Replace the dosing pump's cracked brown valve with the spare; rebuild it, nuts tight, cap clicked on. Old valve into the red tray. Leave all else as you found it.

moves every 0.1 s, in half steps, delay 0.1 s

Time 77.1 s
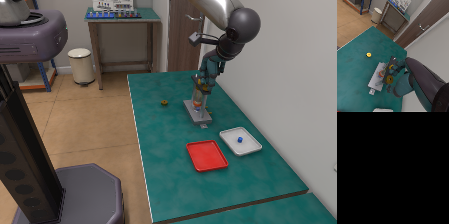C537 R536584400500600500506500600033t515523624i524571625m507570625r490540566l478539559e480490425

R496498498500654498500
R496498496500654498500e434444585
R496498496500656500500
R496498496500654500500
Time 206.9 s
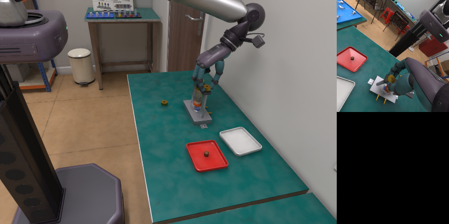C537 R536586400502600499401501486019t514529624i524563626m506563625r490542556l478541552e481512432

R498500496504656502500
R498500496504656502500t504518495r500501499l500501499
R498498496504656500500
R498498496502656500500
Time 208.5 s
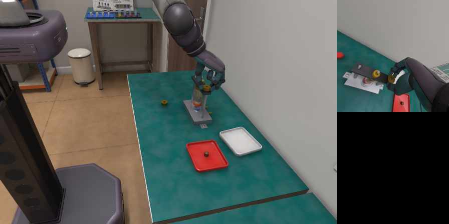C537 R536586400499600501600501491020t515529625i524564626m507563625r490543555l478542551e461478448

Rt500496500i500504500m500504500
Rt501494499i500507499m500506499r500499502l500499501
Rt500496500m500506500r500499504l500498504
Rt500498500i500503500m500503500r500498507l501497504
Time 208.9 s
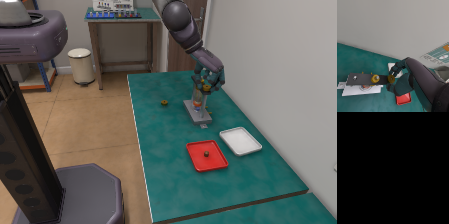C537 R536586400500600500598500478030t515524624i524569625m507568625r490542557l478541551e460478449

Rl501499505
R498494498t500501500
R498484498i500499500r500500502l500500503
R498480498500480500500r500500502
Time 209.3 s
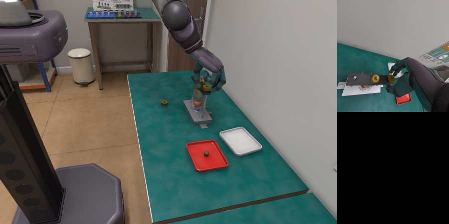C537 R536586400500600500598500478033t515523624i524571626m507570625r490540563l478540556e460477449

R498484498500436500500r500500502l500500502
R500490496500392500500r500500502
R501494494500364500500l501500501e571534432
R500496496502350500500
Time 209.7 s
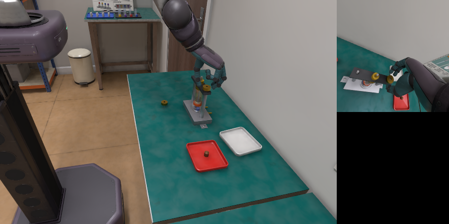C537 R536584400499600499599501512032t515523624i524570626m507570625r490540565l478540559e465478444

R498496496502346500500e579546409
R496498496502346500500
R495498494502346500500
R495500494502346502500
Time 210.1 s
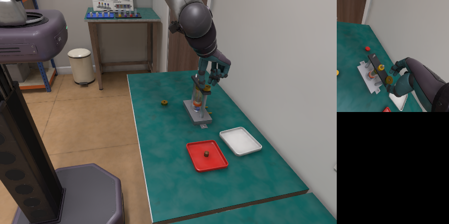C537 R536583400500600498559501581032t515523624i524570626m507570625r490540566l479539559e476485431

R493500495502344502500
R494500497502344504500e541580446
R496500496502344502500
R496500496500344502500
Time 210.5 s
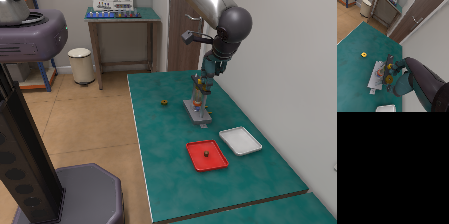C537 R536583400501600499479501598032t515523624i524570626m507570625r490540566l479539559e483496422

R496500498500346502500e516564484
R496498498500346502500
R498498500498348502500
R500498500498346502500e485530552
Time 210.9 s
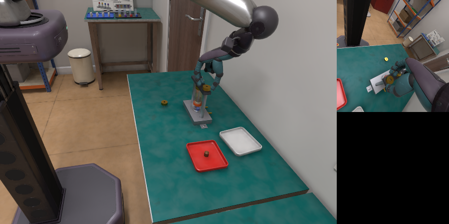C537 R536584399501600500413501550032t515523624i524570626m507570625r490540566l479539559e484505422

R500498502498346502500
R498498500498346502500e457512607
R498498500498346500500
R498496500498346500500
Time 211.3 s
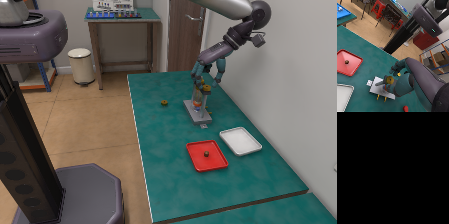C537 R536584400501600501405501470032t515523624i524570626m507570625r490540566l479539559e478507436

R498494500498344500500e404484639
R498494500498344500500e391488634
R498496498496344498500e390486620
R498494496496344498500
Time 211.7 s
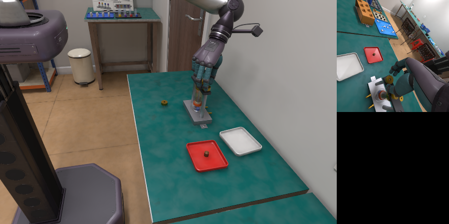C537 R536584400500600502458502409032t515523624i524570626m507570625r490540566l479539559e464504457

R498494496496346496500
R496494496496366496500
R496494496496410496500
hold
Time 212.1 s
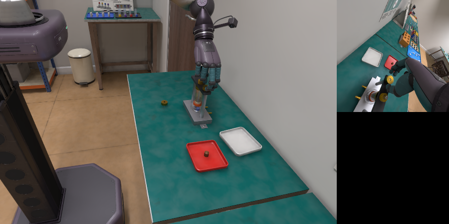C537 R536584400499600501535501406032t515523624i524570626m507570625r490540566l479539559e454492463

hold
hold
hold
hold
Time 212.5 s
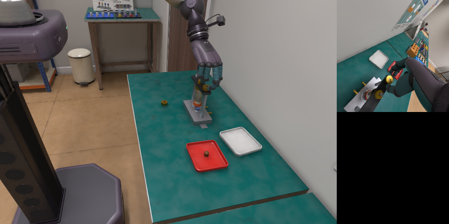C537 R536583400500600500547500412032t515523624i524570626m507570625r490540566l479539559e453490463

R498510496t500505500i500494500m500495500
R498520496
R498522496500502500500t500505500i500494500m500495500
R498514498500504500500t500505500i500494500m500495500
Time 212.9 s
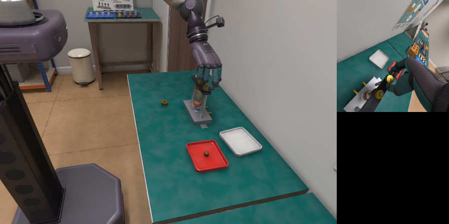C537 R536586400500600500547500412023t515527625i524565626m507565625r490540566l479539559e453492463

R498506498500506500500t499500500i500499500m500495500
R498502498502506500500m500498500
R498502498502506500500t500509497i499494498m500498498
R500500498502512500500t502517495i498490497m499495497r500500497l500500497
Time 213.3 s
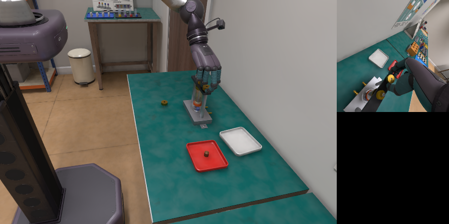C537 R536586400500600500544500410021t515528624i524564626m507563625r490540566l479539559e453493463

R500500498500546500500m499494498
R500500498500586500500t502514496r500500497
R498500498500618500500t502514496m500494498r500500497l501501498
R498500498500634500500t503517495i498490497m500493497l501501498
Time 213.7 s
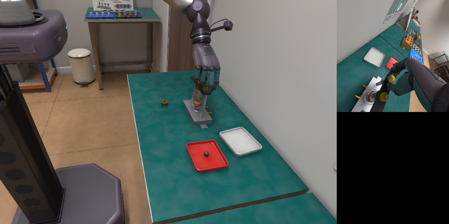C537 R536586400500600500519500402019t514529624i524563626m506563625r490540562l479539556e454499464

R498500498500640500500t504519495i498489497r500500497l501501498
R498500498500642502500t504520494m500492497r500501497l500500498
R498500496500642502500l500500498
R498500496502642502500i498488496r500501497l500500498
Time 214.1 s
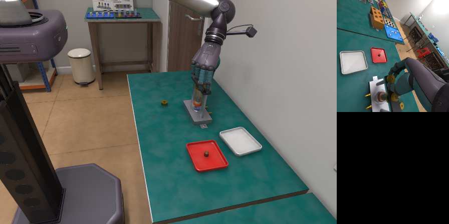C537 R536586400501600500439500421018t514530624i524563626m506563625r490541559l479540553e469511451

R498500496502642502500l500501498
R496500496502642502500
R494498499504644502500t506520494m500491496r500501499
R494498503504644502500t509520494i496491497
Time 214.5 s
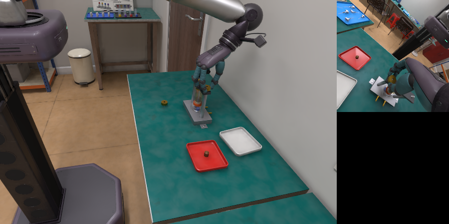C537 R536587399501600499401501484018t512529624i525560625m506564625r490542557l478541551e481512432

R496498500504644500500
R498498502504642500500
R500498504504630500500t503520493i499494498m498486495r499501499
R503500508504616498500t500519494i499494498m498487496
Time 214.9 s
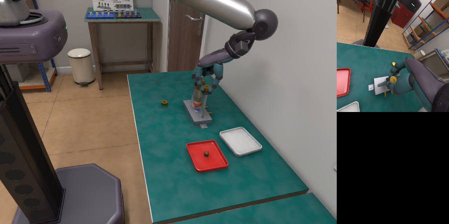C537 R535586398500600498413500549015t518532624i523556624m508567626r490542556l478541551e484510423

R505500510504604498500i499495498
R507498507502600496500
R507500507502598496500t496513495m498487495
R509498507502592496500m498487496
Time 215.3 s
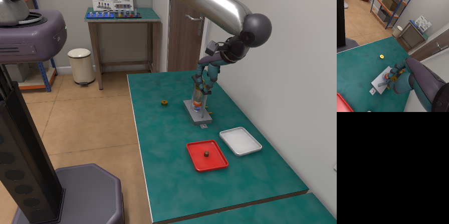C537 R534586399499600500458500591009t519536623i523554623m508566626r490543556l478541551e484501421

R511500507502568496500
R511500505500540498500t499515494i499498499
R513500505
hold
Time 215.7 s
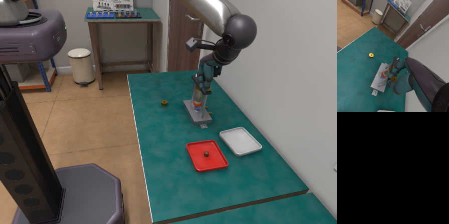C537 R534586399499600500486500599011t517534623i523554623m508566626r490543556l478541551e483497423

hold
R512500503500502496500
Rt500512496m499490496
Rt500504499i500499500m499496499
Rt500499500i500501500m500501500
Rt500497500i500503500m500503500
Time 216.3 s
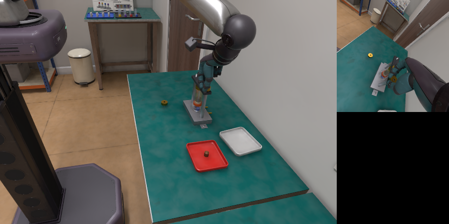C537 R534586399499600500487500599013t517533624i523555624m508567626r490543556l478541551e483497423

Rt499496500i500504500m500505500
Rt498493500i500511500m499507499r500498504l500499502
Rt497492501i500513501r500499504l501498505
Rt497493501i499512501m499504500r500498507l500499504
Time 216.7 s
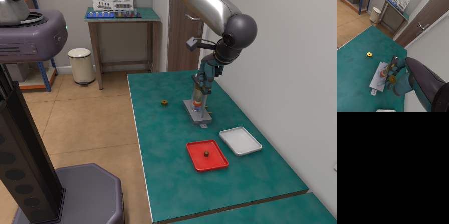C537 R536586400500600500487500599028t517526624i524565624m507573625r490541558l478541552e483497423

R498496498t499498500i500504501m499501500
R498486498i500499500r500500503l500500502
R498478500500498500500i500497500m500497500r500500502
R498480498500488500500t500501500m500496500r500500502
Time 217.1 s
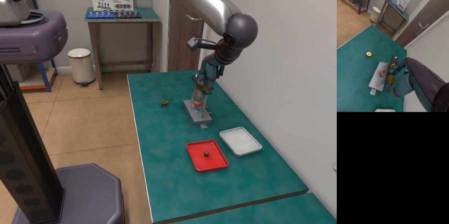C537 R536586400500600500487500599035t515523624i524571625m506574625r490541563l478540557e482496423

R498486498500478500500r500500502l500500502
R498494498500478500500
Rl501500501
Rl501500501
